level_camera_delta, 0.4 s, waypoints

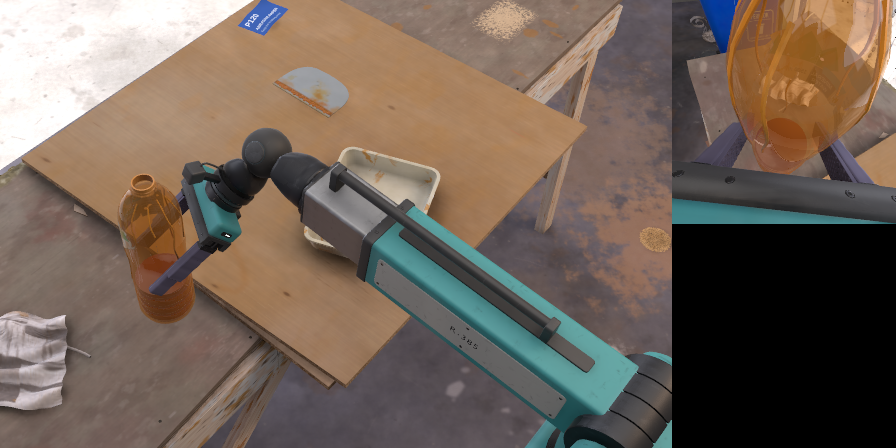R -266 1147 852, -68 69 -23, -32 0 95, 88. Camera 1343, 1 77 63, 100 -2 0

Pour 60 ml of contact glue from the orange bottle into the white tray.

R536499505482506494497
